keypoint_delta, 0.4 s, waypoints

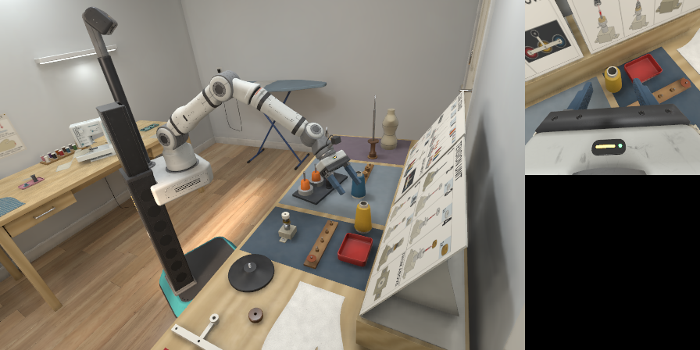R 219 539 821, 44 67 -60, -80 -2 -60, 75. Base. Camera 1493, -7 48 87, 99 15 0

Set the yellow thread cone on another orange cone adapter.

R535514458499492487493495496
